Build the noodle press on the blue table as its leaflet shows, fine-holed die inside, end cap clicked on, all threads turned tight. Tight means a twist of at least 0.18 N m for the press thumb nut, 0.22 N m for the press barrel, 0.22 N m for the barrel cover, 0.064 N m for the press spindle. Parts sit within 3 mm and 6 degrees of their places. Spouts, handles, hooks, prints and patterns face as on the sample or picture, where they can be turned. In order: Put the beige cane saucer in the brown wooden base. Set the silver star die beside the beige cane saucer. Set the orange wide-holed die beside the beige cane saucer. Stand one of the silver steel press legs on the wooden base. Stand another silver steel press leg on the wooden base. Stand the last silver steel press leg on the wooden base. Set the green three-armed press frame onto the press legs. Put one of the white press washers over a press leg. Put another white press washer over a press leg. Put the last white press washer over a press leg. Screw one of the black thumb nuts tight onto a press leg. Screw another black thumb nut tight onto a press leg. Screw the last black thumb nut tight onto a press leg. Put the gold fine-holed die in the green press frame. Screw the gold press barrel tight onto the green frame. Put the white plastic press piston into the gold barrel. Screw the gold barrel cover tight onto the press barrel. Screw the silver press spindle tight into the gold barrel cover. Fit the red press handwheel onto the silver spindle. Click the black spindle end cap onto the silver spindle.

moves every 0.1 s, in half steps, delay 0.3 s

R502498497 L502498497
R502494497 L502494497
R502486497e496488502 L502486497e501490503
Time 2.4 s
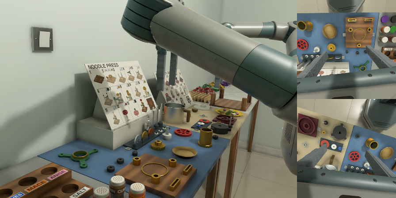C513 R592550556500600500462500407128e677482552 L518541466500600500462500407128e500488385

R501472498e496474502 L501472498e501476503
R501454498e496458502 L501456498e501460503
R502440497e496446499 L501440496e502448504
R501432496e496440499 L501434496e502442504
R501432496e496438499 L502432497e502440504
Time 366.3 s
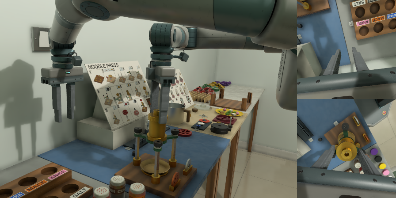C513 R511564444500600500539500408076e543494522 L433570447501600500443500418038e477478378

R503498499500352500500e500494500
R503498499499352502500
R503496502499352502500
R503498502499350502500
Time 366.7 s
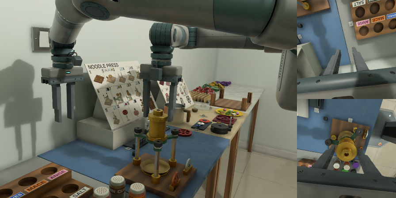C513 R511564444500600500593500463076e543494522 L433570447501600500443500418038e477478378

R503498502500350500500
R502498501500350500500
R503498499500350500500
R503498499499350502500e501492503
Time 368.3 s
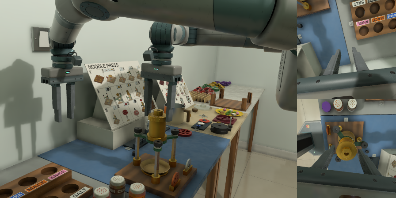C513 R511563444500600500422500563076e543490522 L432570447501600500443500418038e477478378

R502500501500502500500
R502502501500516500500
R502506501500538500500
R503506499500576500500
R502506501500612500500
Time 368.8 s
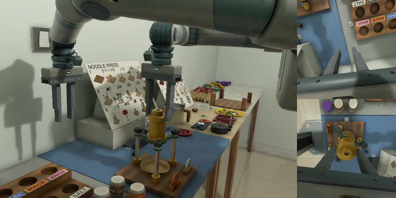C513 R511563444500600500422500562065e543490522 L433570447500600500443500418038e477478378

R502506501500638500500
R502506501500652500500
R502506501500656500500e502510504
R502506501500658500500
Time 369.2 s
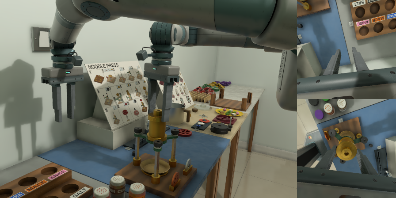C513 R511563444500600500444500583065e543491522 L433570447500600500443500418038e477478378

R502506501500658500500
R502506501500660500500
R502506501500660500500e502510504
R502506501500660500500
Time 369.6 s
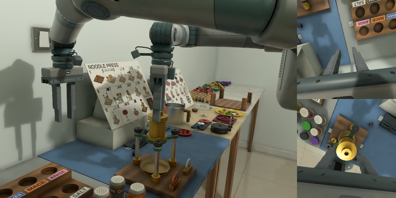C513 R511563443500600500530500595065e543492522 L433570447500600500443500418038e477478378

R503506502500658500500
R503506502500658500500
R503506502500658500500e500508500
R503506502500658500500
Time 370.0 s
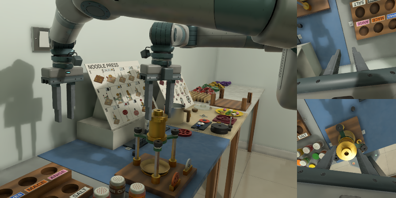C513 R511563443500600500591500541065e543493522 L433570447500600500443500418038e476477378

R503506502500660500500
R503506502500660500500
R503506502500660500500
R503506502500658500500
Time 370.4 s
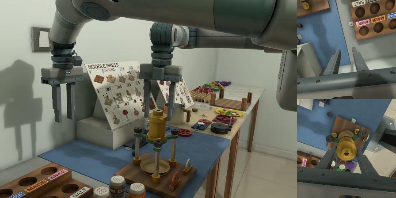C513 R511563443500600500596500470065e543493522 L433570447500600500443500418038e477478378

R503506502500658500500
R503506502498658499500e502512501
R503506502498658499500
R504506501498658499500
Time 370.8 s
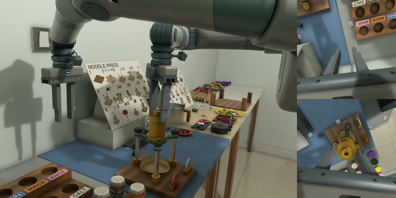C513 R511564443499600500542500409065e543495522 L433570447501600500443500418038e477478378

R504506501498660499500
R504506501500660500500
R504506501500660500500
R504506501500652500500e502514501
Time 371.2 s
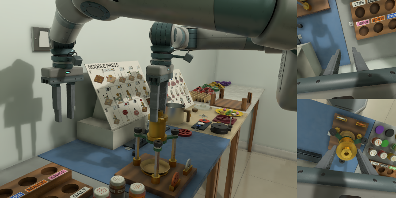C513 R511564444500600500452500412065e543496522 L433570447500600500443500418038e477478378

R504506501500616500500
hold
hold
hold
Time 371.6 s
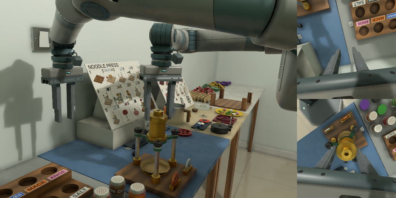C513 R511564444500600500404500473066e543498522 L433570447501600500443500418038e477478378

hold
hold
R503500502500508500512
hold
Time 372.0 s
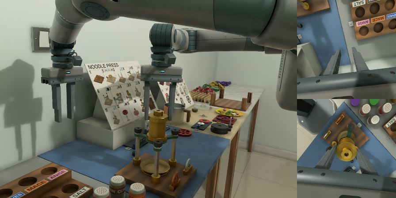C513 R511564443500600500400500491066e543498522 L433570447501600500443500418038e477478378

hold
hold
hold
hold
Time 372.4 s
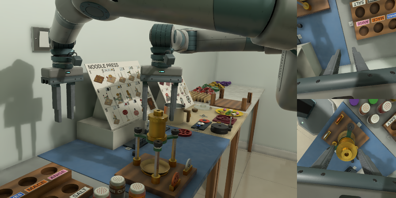C513 R511565444500600500400500494078e543499522 L432570447501600500443500418038e477478378

R502488501
R502476501
R502454501
R504438505500498500500
R503440521500492500500
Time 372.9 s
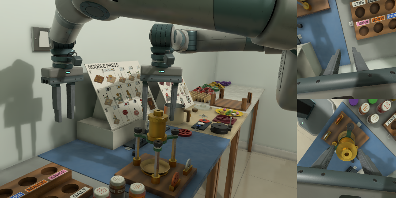C513 R511564444500600500400500495078e543498522 L433570447501600500443500418038e477478378

R500454546500482500464
R499486577500470500500
R497514600500460500500
R496534616500454500500
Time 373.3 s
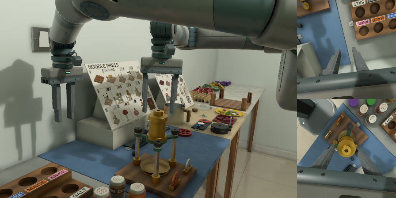C513 R511557444500600500400500494078e543494522 L432570447501600500443500418038e477478378

R496542623500450500500
R495544625500448500500
R497544626500448500500
R495546628500448500500
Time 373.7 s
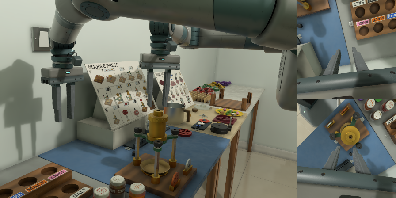C513 R510557457500600500403500476042e549494532 L433570447501600500443500418038e477478378

R495546628500448500500e568520568
R494546626502448501500e563512560
R494546626502448501500
R495544625502448501500
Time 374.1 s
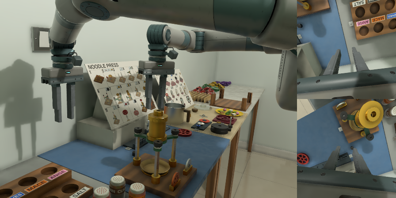C513 R509564476500600500413500451042e559498545 L433570447500600500443500418038e477478378

R495544625500448500500
R495544625500448500500
R494546626502448501500
R494546626502448501500
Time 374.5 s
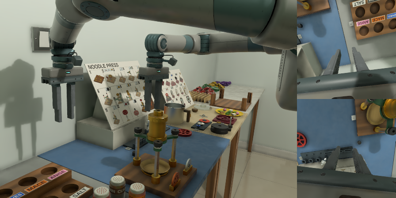C513 R507570493500600500427500431042e569500554 L433570447500600500443500418038e477478378

R495546625502448501500
R494542622502450501500
R496540613502454501500e526508515
R496532591502462501500
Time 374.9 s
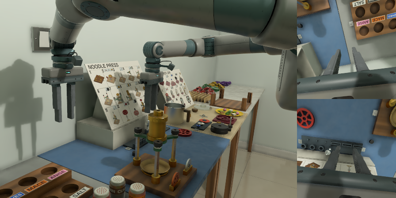C513 R506578515500600499452500412042e578503560 L433570447500600500443500418038e477478378

R498522567502472501500
R500512539502482501500
hold
hold
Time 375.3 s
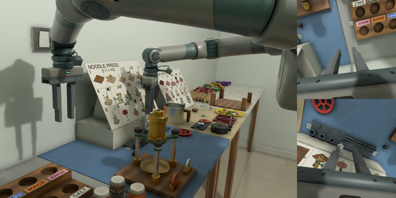C513 R505584531500600500473500404042e584505563 L433570447500600500443500418038e477478378

hold
hold
hold
hold
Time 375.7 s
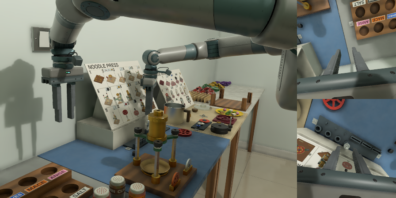C513 R505587538500600500483500401042e585505564 L433570447500600500443500418038e477478378

R499498497
R501496496
hold
hold
R501498498
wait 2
R501502498
R501508498
R501520498
R502532497
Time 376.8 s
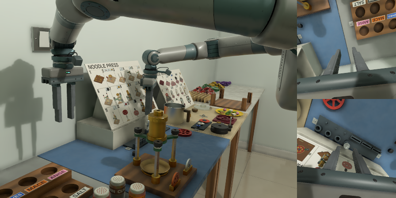C513 R505587538500600500483500401042e585505564 L433570447500600500443500418038e477478378

R502544497
R502550497
R504550498
R501546498
